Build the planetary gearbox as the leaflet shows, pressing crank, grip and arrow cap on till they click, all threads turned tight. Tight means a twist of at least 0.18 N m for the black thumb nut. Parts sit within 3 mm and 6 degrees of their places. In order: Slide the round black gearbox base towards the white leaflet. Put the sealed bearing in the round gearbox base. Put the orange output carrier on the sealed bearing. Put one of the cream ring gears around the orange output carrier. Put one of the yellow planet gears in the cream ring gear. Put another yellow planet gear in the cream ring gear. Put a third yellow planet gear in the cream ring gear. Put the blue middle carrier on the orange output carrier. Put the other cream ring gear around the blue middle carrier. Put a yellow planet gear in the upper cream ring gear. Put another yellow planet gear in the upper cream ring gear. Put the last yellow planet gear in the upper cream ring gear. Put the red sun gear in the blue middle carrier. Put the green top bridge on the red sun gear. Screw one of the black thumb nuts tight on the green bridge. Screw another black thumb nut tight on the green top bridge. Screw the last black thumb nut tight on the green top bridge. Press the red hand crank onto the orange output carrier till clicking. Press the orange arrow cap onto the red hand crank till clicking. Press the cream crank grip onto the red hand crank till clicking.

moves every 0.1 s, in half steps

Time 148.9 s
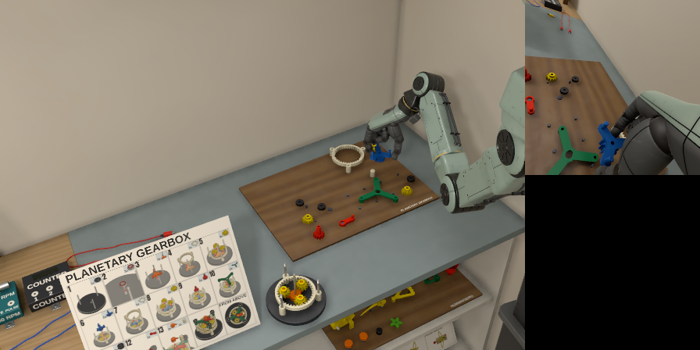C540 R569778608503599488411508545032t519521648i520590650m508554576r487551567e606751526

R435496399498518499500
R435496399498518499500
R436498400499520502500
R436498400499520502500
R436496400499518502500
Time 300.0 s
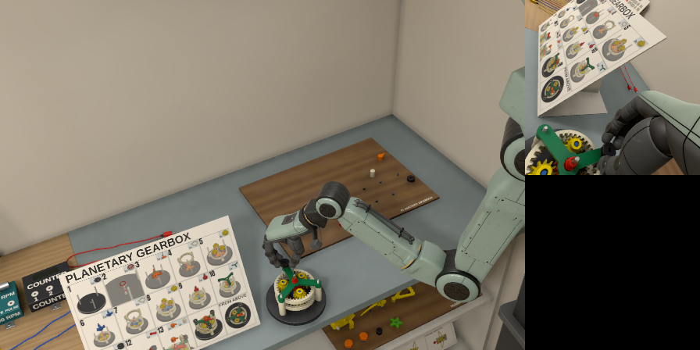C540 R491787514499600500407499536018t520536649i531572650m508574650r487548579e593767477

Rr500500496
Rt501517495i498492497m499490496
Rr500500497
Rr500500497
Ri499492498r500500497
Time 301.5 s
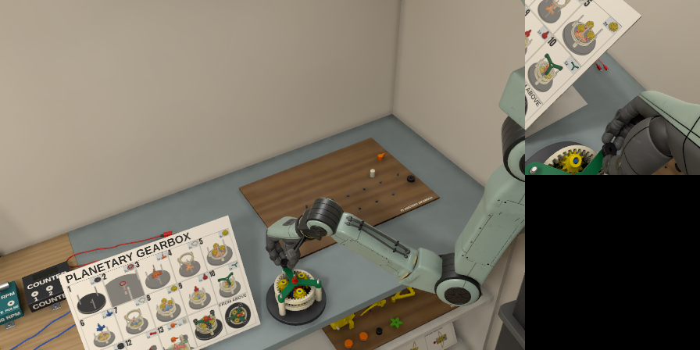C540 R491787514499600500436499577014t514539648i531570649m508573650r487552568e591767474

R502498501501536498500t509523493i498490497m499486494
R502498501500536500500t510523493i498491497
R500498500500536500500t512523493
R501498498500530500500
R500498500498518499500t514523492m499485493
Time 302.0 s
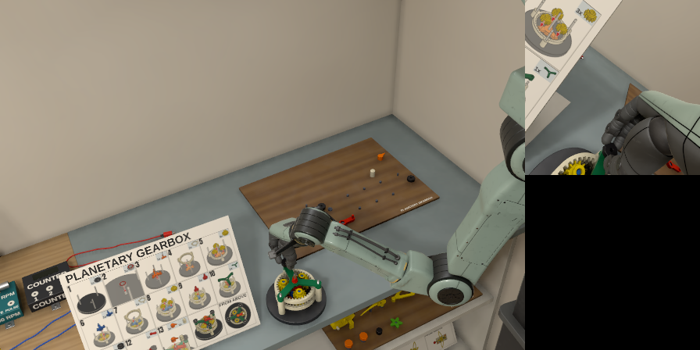C540 R491787514499600501462499592013t513539648i531569649m508574650r487552568e585765473

hold
hold
Rt509514496i498495498m500490496
Rt501502500i500499500m500498500
Rt500499500i500501500m500501500
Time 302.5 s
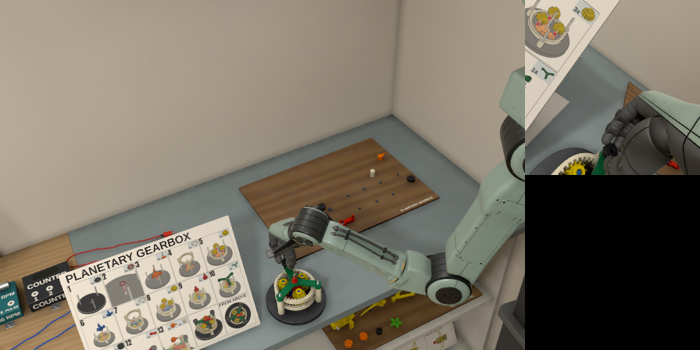C540 R491787514500600500463499593015t512538648i531569649m507575651r487552568e584765473

hold
Rt501500500i500501500m500501500
R501500498t501500500i500501500
Rt501497500i500504500m500504500
Rt504492500i500512500m501508499r500498505
Rt505493501i500513500r500499506
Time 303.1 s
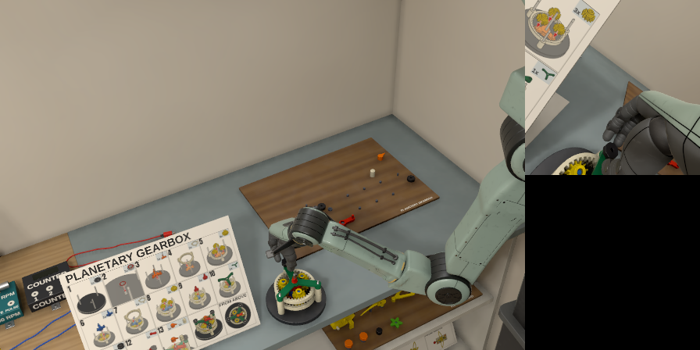C540 R491787514500600500463500593030t515532648i532579649m508582650r487550571e584765473

Rt505497501i499507501m501503500r500499506
Rm500499500r500499506
Rr500498505
Rt501500500i500499500m500499500r500499504
hold
hold
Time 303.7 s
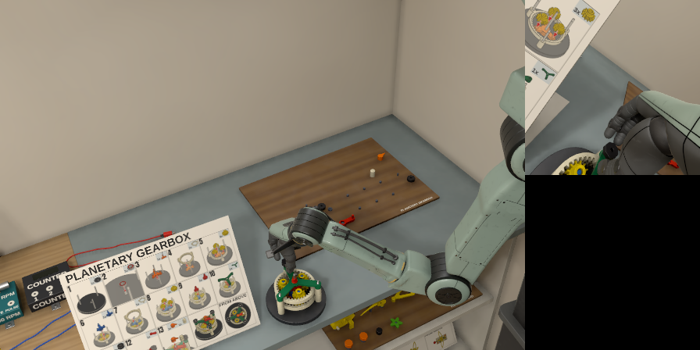C540 R491787514500600500463500593033t519530649i531582650m508582650r487548579e584765473

R500474500
R502450507t501501500i500499500m500499500
R517460539
R532482575503498500500t500501500
R540500594
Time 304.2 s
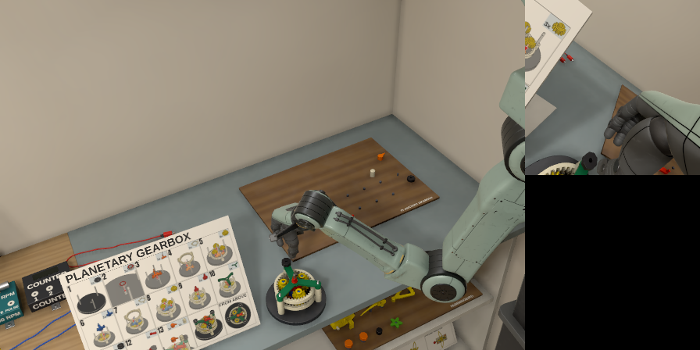C540 R495779523500600501463499593032t520531649i531581650m508581650r487549579e583765476

R542508595
R540512594502500501500
R540512594
R542512592504498501500
R542512592
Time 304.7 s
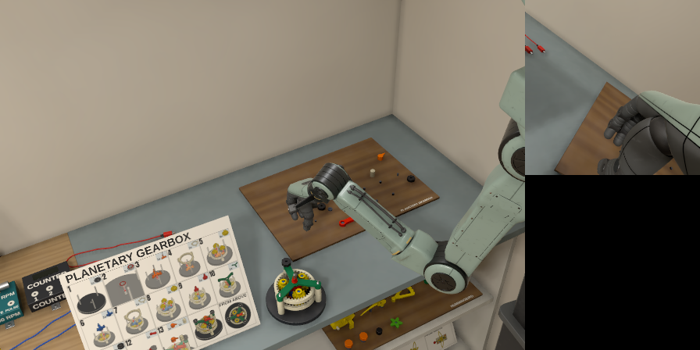C540 R506782549499600502461498592031t519531649i531581650m508581650r487549579e588765483

R542512595
R542512595
R540514594504500501500
R539516592
R536530583
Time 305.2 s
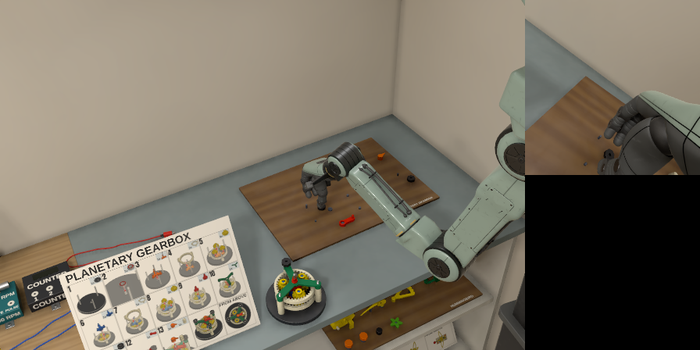C540 R517786575499600503461496592031t519531649i531581650m508581650r487549579e590764491

R530546568502498501500
R517556542
R508556519
R502536504
hold
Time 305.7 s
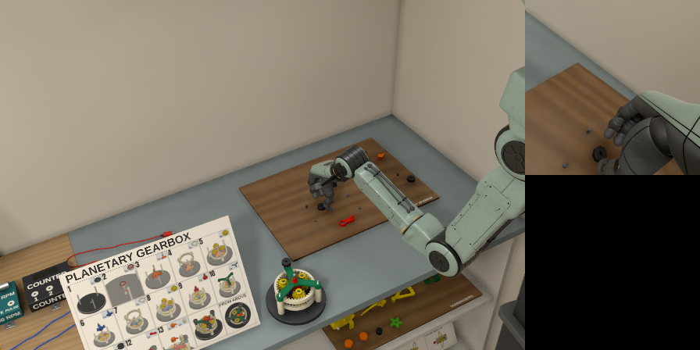C540 R522799586498600504460496592031t519531649i531581650m508581650r487549579e592764493

hold
hold
R497514500503498500500
R496528502503496500500
R497532500
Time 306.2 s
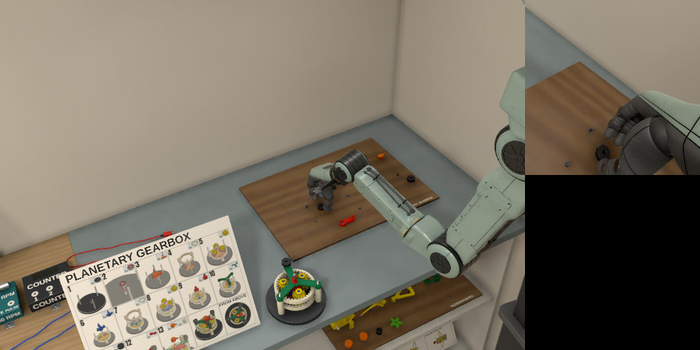C540 R521802586498600505459495591031t519531649i531581650m508581650r487549579e592764492

R500528500
R500516500
hold
hold
Rt500502500i500498500m500498500
Rt500505500i500494500m500495500
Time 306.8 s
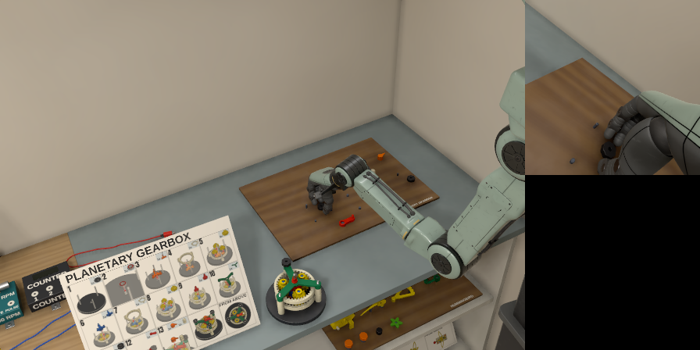C540 R521805586498600505458495591030t519531649i531581650m508581650r487549579e593764492

Rm500495500
Rt500505500i500494500m500495500
Rt500505500i500494500m500495500
Rt500505500i500494500m500495500
Rt500501500i500499500m500494500
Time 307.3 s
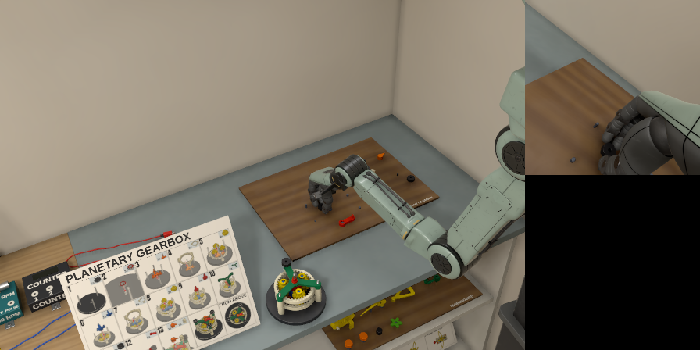C540 R521805586498600505458495591018t519536649i531573651m508573650r487549579e593764492

Rt501505499i499497499m500499499
Rt501509497i499496498m500498498r500500497
Rt501510497i499495498m500498498r500500496
hold
Rm500497499r500500497
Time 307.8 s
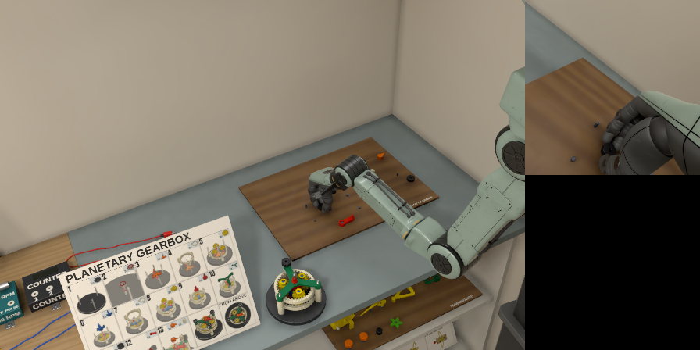C540 R521805586498600505458495591017t520537649i531572650m508573650r487549576e593764492

Rr500500497
hold
Rr500501497
R500498500
R500470500t500508498r500501497
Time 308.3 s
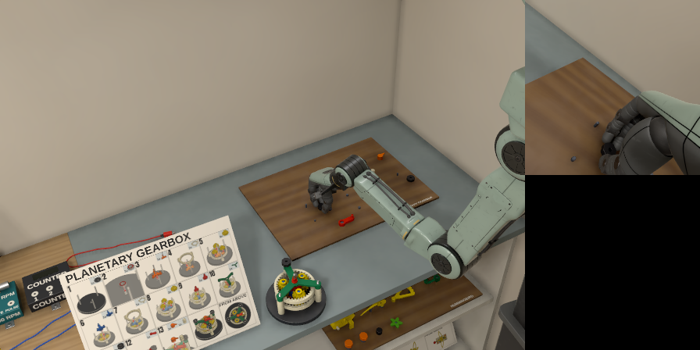C540 R521805586498600505458495591017t520537649i531572650m508573650r487549571e593764492

R498438496
R492414478502498501500r500501497
R485412455500490500500
R481440441500466500500
R477470433500442500500
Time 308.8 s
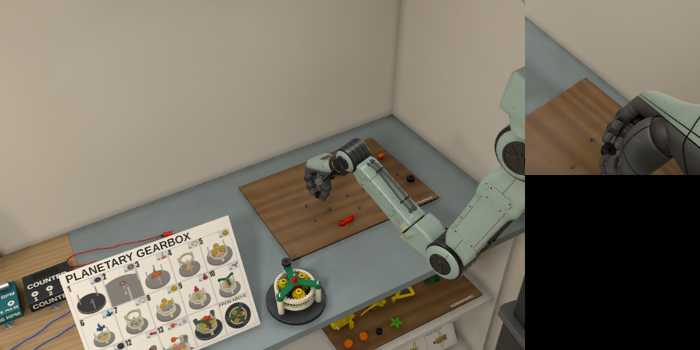C540 R518786578497600506448493585017t519537649i531572650m508573650r487551568e592764491

R471486415499432502500
R464488397500430503500
R462488388500428503500
R460488386499428502500
R459490388499428502500
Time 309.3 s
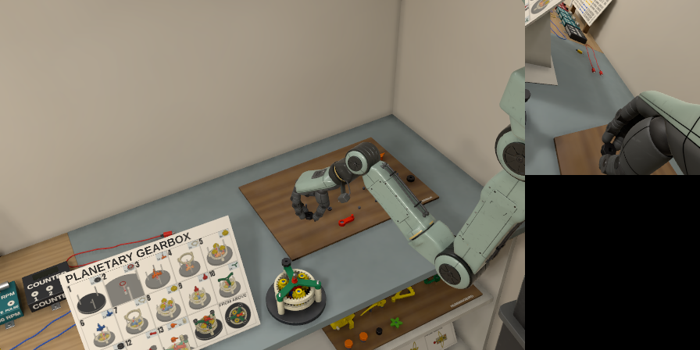C540 R509782550493600504407492535017t519537649i531572650m508573650r487551568e596766486

R459490391499428502500
R461488389499428502500
R459488388499428502500
R459488388499430502500
R461488389499428502500
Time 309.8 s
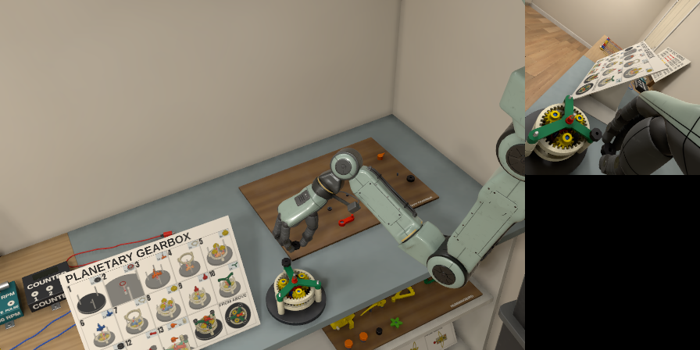C540 R498779520491600500405491469017t519537649i531572650m508573650r487551568e590765486

R459488391499428502500
R461490395499430502500
R469498411499436502500
R475506432499446502500
R482524452497468500500
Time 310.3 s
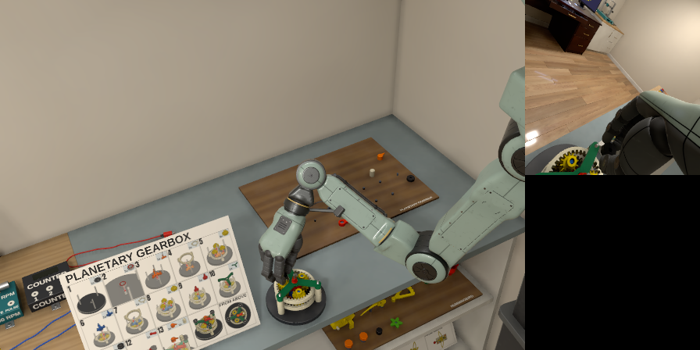C540 R489778494491600496440491420017t519537649i531572650m508573650r487551568e577761488

R488538467
R495530483
R499510494
hold
hold
hold
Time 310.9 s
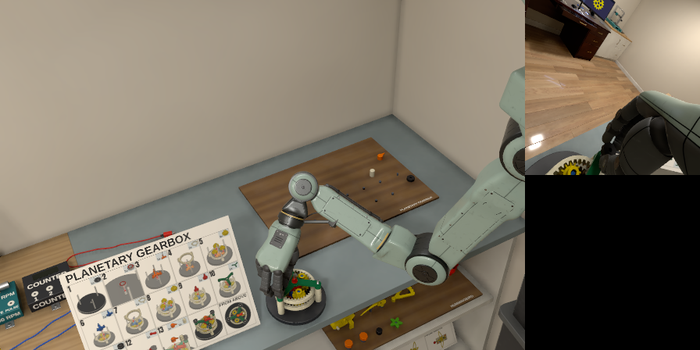C540 R488784489492599494444490418017t519537649i531572650m508573650r487551568e577761486

R500500500498500499500
R497500500495500496500
hold
R499504502
R500508500
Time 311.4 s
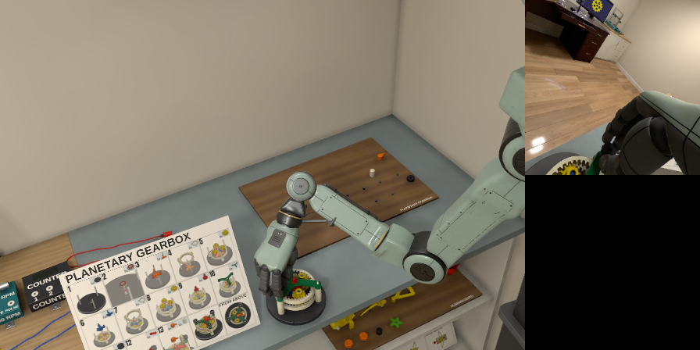C540 R487784490493599492444489418017t519537649i531572650m508573650r487551568e576761487

R501510498
R501510498
R502508501
hold
Rm500496498r500501500
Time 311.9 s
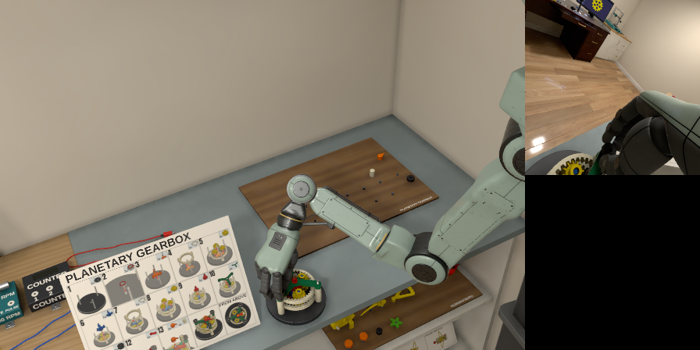C540 R487786490493599492444489418017t519537648i531572650m508573650r487551568e577761486

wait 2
Rt500505499i500497499m500497499
Rt500502500i500499500m500499500
Rt500499500i500501500m500501500
hold
Rt500499500i500501500m500501500
Rt500499500i500501500m500501500
Rt500497500i500504500m500504500
Rt500495500i499507500m500507500r500498504
Rm500505500r500497507
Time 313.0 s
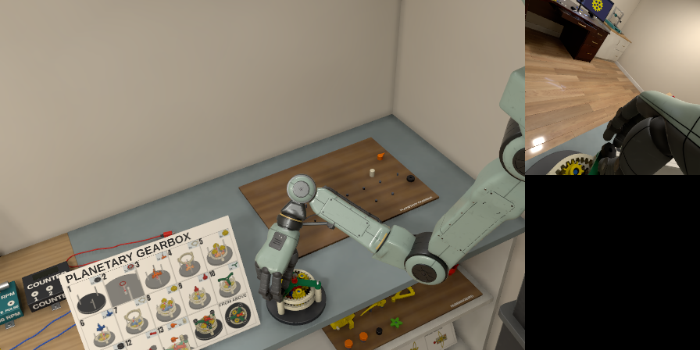C540 R487786490493599492444489418029t519531649i531579650m508580650r487550570e577761486

Rt501499500r500497508
R501498496501500498500r500499507
R501494480507498495500
R502490466509498492500r500500503
R498492465508498493500t500501500
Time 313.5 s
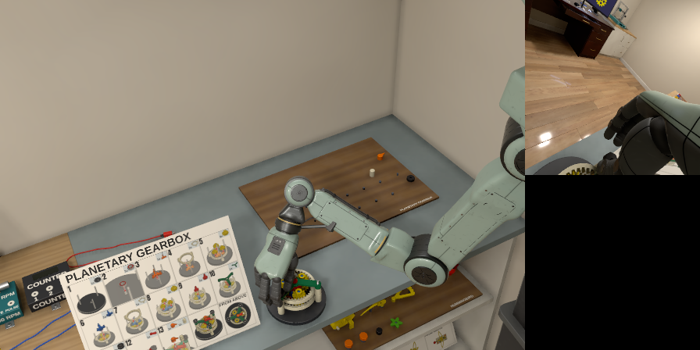C540 R488785485497600497444496417033t520529649i530581650m508581650r487548579e576761484

R491498470r500500501
R483500476500498500500t499505499
R478500483499496502500t498507499
R475502490
R473502499499498502500t494507499
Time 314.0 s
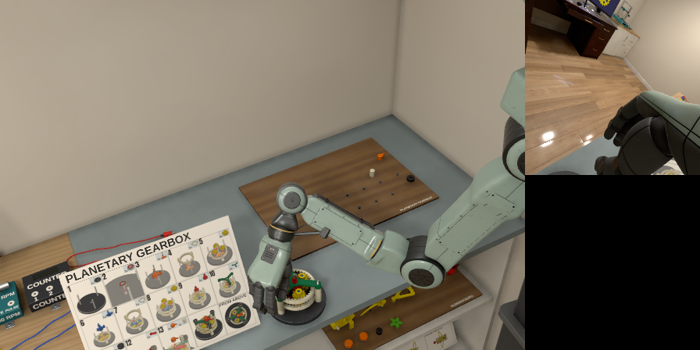C540 R484785480498600497446497416028t524534649i530581650m508581650r487548580e573760483

R474502510t493503499
R479502517500496500500t496500500
R488500521t500497500
R497498523499498502500t500495501
R504500524500498500500t501494501
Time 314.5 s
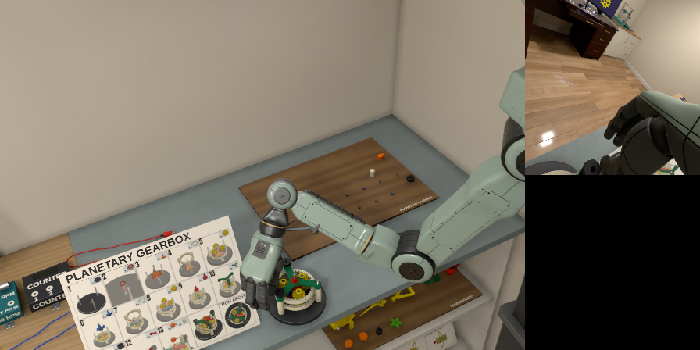C540 R480785484498600497448496415026t518536648i530581650m508581650r487548580e568757485

R511500522500498500500t501493501
R519500518500498500500t502492501
R527502511500498500500
R529502503500498500500t504493502
R529504493
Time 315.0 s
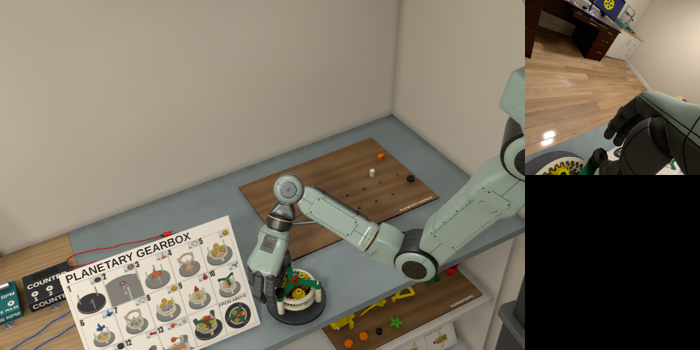C540 R485784488497600497450496414034t516528649i530581650m508581650r487548580e570758487

R524504483500498497500t506497501
R516504477t506501500
R507502475500498500500t505504500
R500502474t503506499
R492502475500498500500t502508499
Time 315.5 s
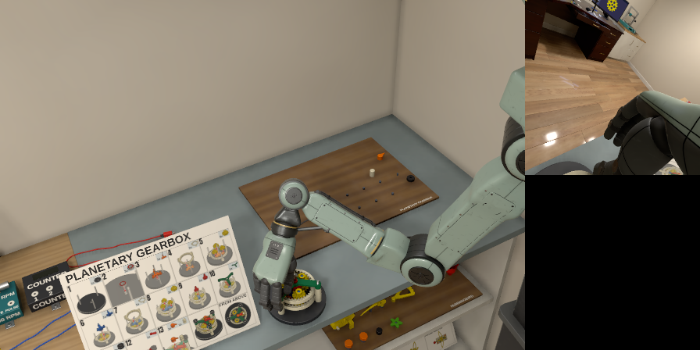C540 R487785482498600497451497413037t523525650i530581650m508581650r487548580e573760484

R483502479498496499500t500509499
R474500487t498508499
R473500496499498502500t496507499
R475500508t493504499
R480498515500498500500t494500500
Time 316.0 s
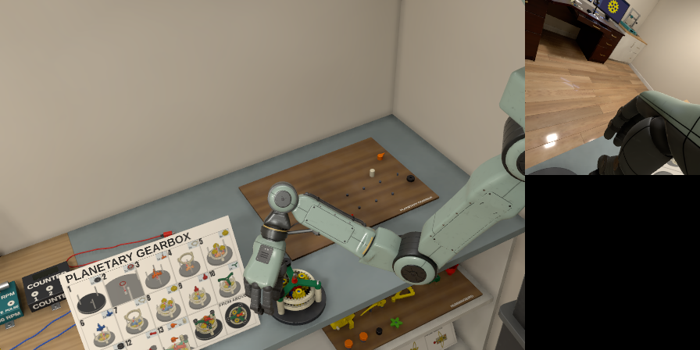C540 R481785481498600497453496412026t521536648i530581650m508581650r487548580e569758484

R488500518500496500500t497498500
R494500523t498495501
R503500525t497493501
R512502523500498500500t498491501
R521502519t499491501
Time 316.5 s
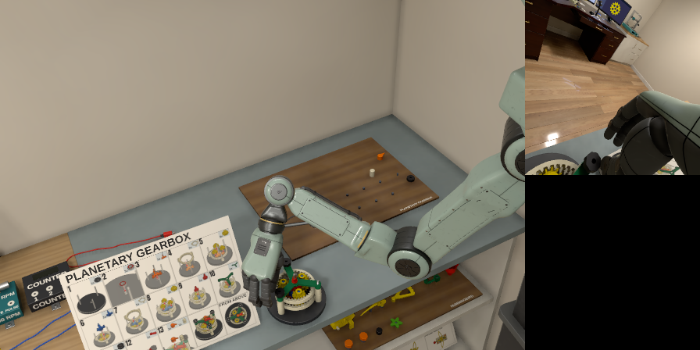C540 R481785486498600497456496411027t516535648i530581650m508581650r487548580e566756487

R527502511500498500500t501491502
R528504500500496500500t503492502
R526504493t504494501
R522504485t506497501
R516504477498498499500t506501500
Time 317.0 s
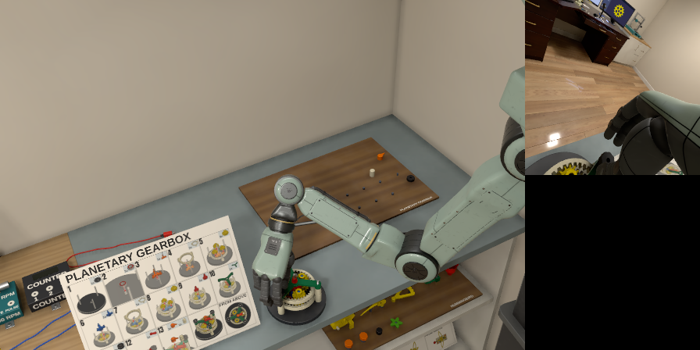C540 R487785486498600497457496410038t519524650i530581650m508581650r487548580e571758486

R507502475t504504500
R498500473500498500500t502506499
R489500476500498500500t501508499
R482500481500496500500t499510499
R476500488t497510499
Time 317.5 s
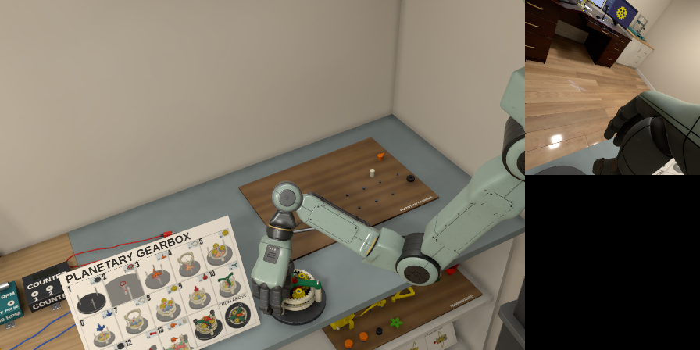C540 R486785480499600497460497409032t526530649i530581650m508581650r487548580e570759484

R474500497t494508499
R474500507499498502500t492504499
R480502512t495499500
R490500510500498500500t499497500
Rt500495501
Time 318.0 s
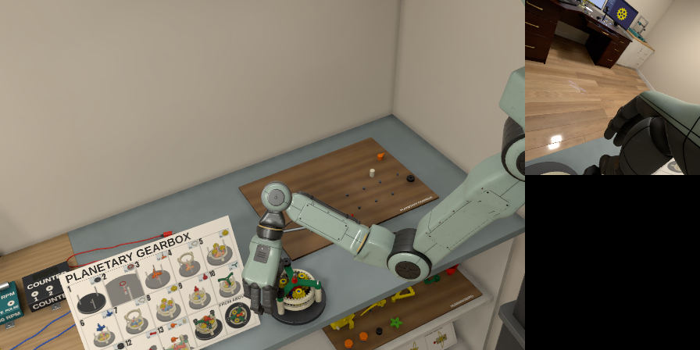C540 R481785481499600496461496408025t520537648i530581650m508581650r487548580e565756485

Rt500493501
R502498501t499492501
R502498504t499492501
R499500514t499491501
R497500523t499490501
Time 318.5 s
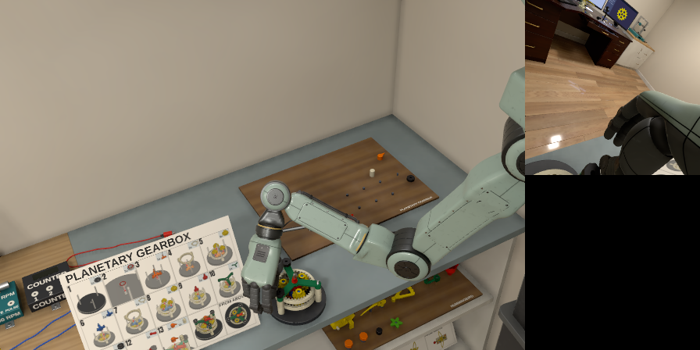C540 R480785482499600496461496408027t518535648i530581650m508581650r487548580e565756486

R503500528t500489502
R513500526t501490502
R521502519
R525502510t503494501
R526500500t504498500
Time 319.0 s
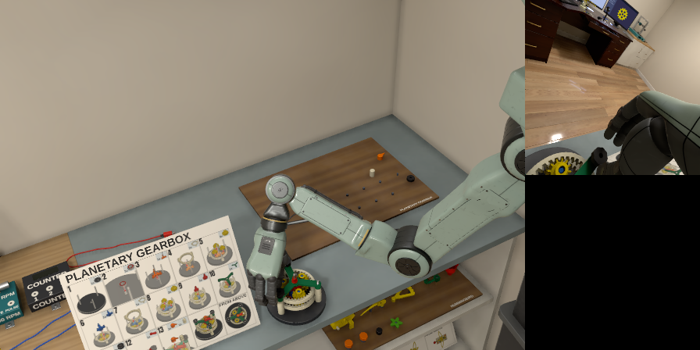C540 R484785487499600497461496408038t518524650i530581650m508581650r487548580e567756488

R523500493t503501500
R520500488t503504500
R514500483t502505500
R506502477t501506499
R497500475t501508499
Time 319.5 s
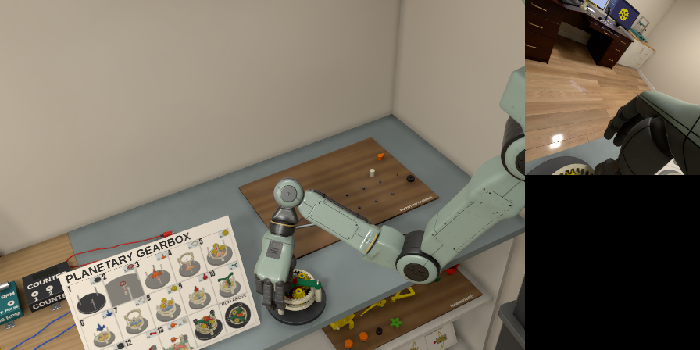C540 R488785483499600497461497408038t522524650i530581650m508581650r487548580e571759485

R490500477t500509498
R482500481t498510498
R474500487t496509498
R473500496t494506499
R474500507t493503500
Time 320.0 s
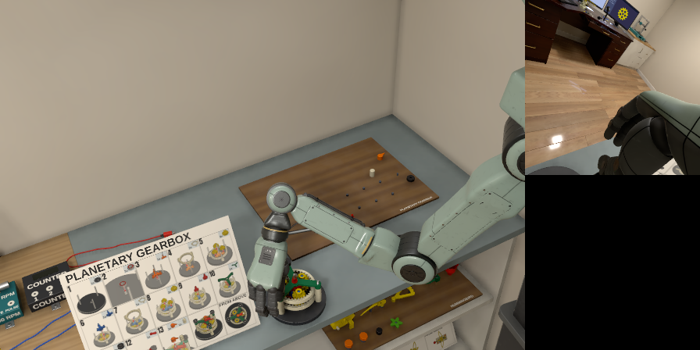C540 R483785480499600497461497408026t520536648i530581650m508581650r487548580e568758484

R479500514t497498501
R485498519t500496501
R492500522t500494501
R500500526t500492501
R508500525t500491502
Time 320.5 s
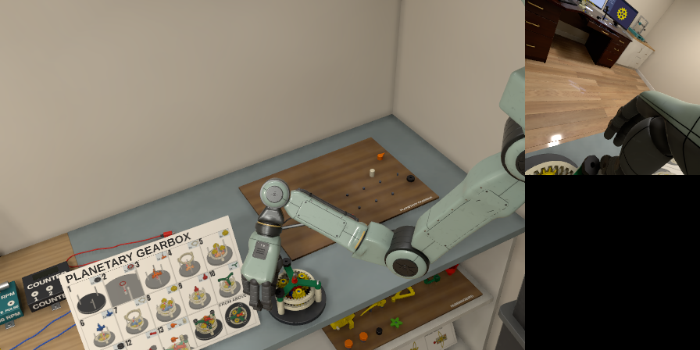C540 R480785485499600497461496408025t518537648i530581650m508581650r487548580e565755487

R517500521t501490502
R524502514t502490502
R526502506t504491501
R528502497
R524502489t506499500
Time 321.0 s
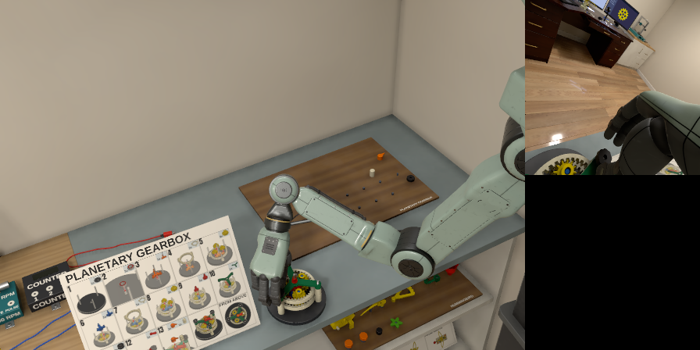C540 R486785487499600497461496408037t519525649i530581650m508581650r487548580e568757487

R517502483t504503500
R509500476t502504500
R502500476t501506499
R492500478t499507499
R485502480t498509499
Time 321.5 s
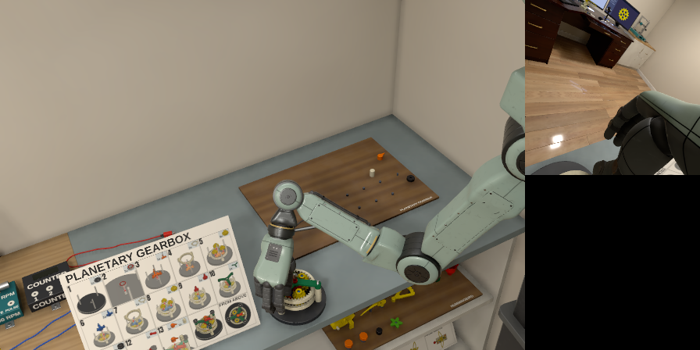C540 R487786481499600497461497408036t524526649i530581650m508581650r487548580e571759485

R478500485t497509499
R472500493t494508499
R471500505t493504499
R476500511t492501499
Rt498498500
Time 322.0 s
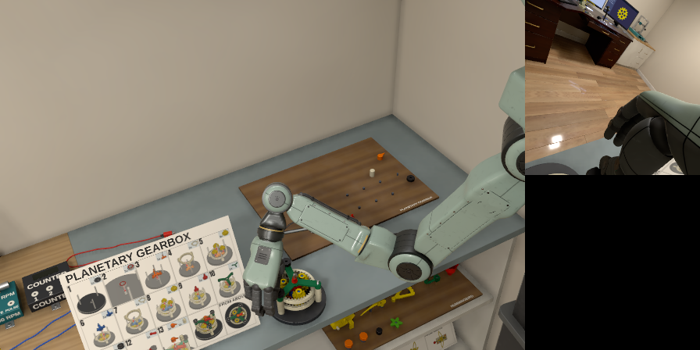C540 R481786481499600497461497408026t518536648i530581650m508581650r487548580e566757485

Rt500496501
Rt501495501
Rt502494501
R500496503t502493501i500501500m500501500
R504486508t502492501
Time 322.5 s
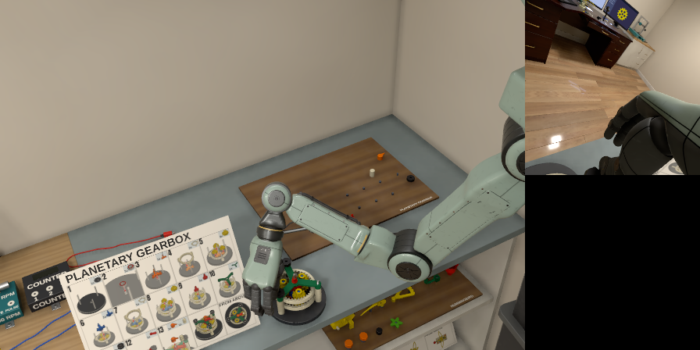C540 R481785480499600496461496408028t519535648i530581650m508581650r487548580e566756485

R510478513t502491501
R515484522503500500500t501491501
R517496529t500496501
R519500531501500498500t499502500
R517502529501500498500
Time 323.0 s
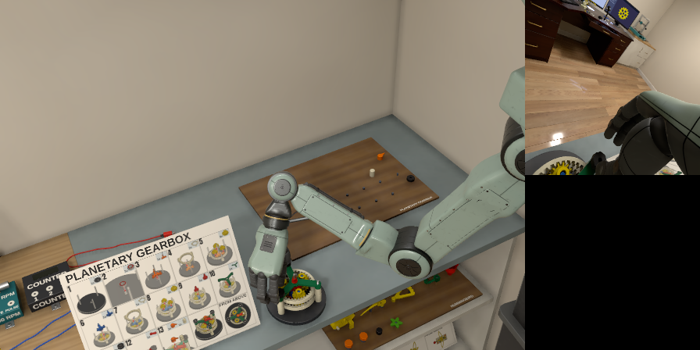C540 R485782488499600498461498408035t520528649i530582650m508582650r487548580e567756487

R512508520503500500500t499503500
R507516511t500502500
R503520505501500498500
R502520501
hold
